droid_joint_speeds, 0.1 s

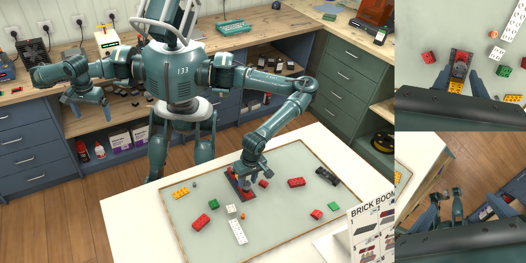R joints 98 57 -64 120 -68 115 -111, 345 -234 286, 0 0 -100, 0 -100 0, 110. L joints 109 74 -119 114 -90 78 72, 392 355 82, 0 0 -100, 55 -83 0, 43. Torso joints 380. Base. Camera 1065 306 958, -71 -15 -68, -18 98 -2

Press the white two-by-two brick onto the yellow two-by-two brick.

[0.00, 0.00, 0.00, 0.00, 0.00, 0.00, 0.00, 0.00, 0.16, -0.19, 0.23, -0.16, 0.25, 0.29, -0.08, 0.61, 0.000, 0.000, 0.000, 0.00]
